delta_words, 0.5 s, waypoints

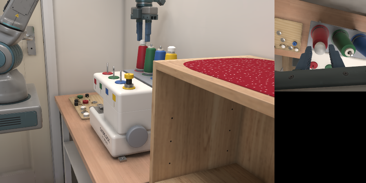R 27 101 1135, 0 100 0, 65 0 -76, 36. Camera 1160, 0 27 96, 100 -2 0

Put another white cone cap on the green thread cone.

R left 83 up 3 away 12 ccw 6
